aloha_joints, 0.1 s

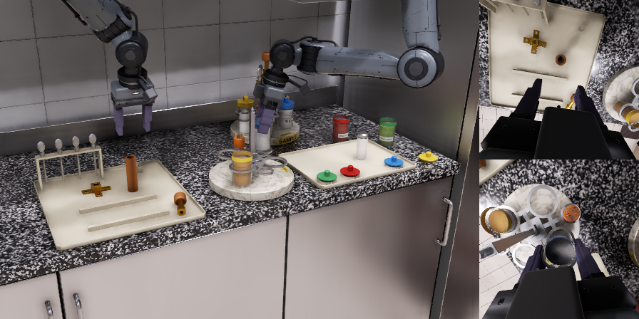R joints -18 6 -34 113 -25 -81 -12, 253 9 989, 9 24 -97, 95 -32 1, 52. L joints 12 88 -63 130 -35 -37 112, 252 375 1041, 21 0 -98, 0 -100 0, 59. Torso joints 682. Base. Camera -1056 720 1522, 83 -41 -39, -44 -90 1
[0.214, 1.532, -1.094, 2.264, -0.615, -0.637, 1.947, 0.62, -0.318, 0.109, -0.588, 1.965, -0.441, -1.418, -0.217, 0.56, 0.682, 0.000, 0.000, 0.000]

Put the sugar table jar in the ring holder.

[0.214, 1.531, -1.094, 2.264, -0.615, -0.637, 1.948, 0.62, -0.316, 0.114, -0.589, 1.955, -0.439, -1.405, -0.216, 0.45, 0.682, 0.000, 0.000, 0.000]
